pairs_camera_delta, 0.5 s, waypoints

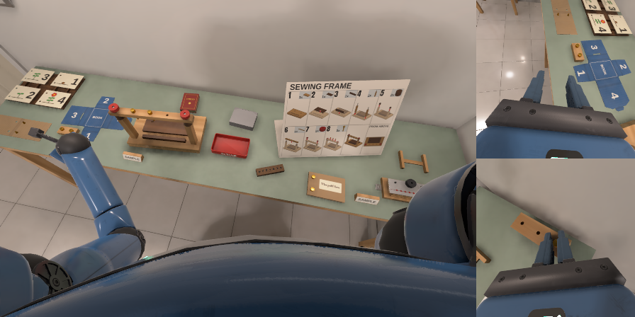R 846 173 751, 63 0 77, 48 78 -40, 13. L -612 -35 784, -68 0 73, 44 -80 41, 44. Base. Camera 808, 0 -46 -89

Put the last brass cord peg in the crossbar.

R: position x=+0 y=-17 z=-33 grip=-6 | base forward=+0 left=+0 turn_left=+0.0
